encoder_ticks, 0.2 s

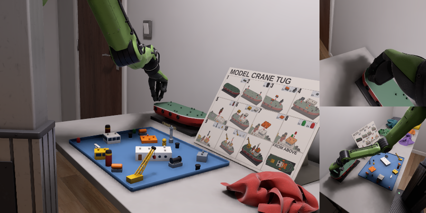R joints 22 18 66 -56 29, 595 -362 99, 0 0 -100, 86 -51 0, 4, tips 15 38 124, 24 57 125, 6 56 126, -10 43 56. Torso joints 871. Base. Camera -916 -421 397, 98 3 -22, 3 -100 2
2296,2257,2804,1414,2377,4,15,38,124,24,57,125,6,56,126,-10,43,56,871,0,0,2048

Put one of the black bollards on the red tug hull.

2299,2257,2793,1423,2376,0,16,53,119,22,49,122,6,49,123,-10,43,56,871,0,0,2048
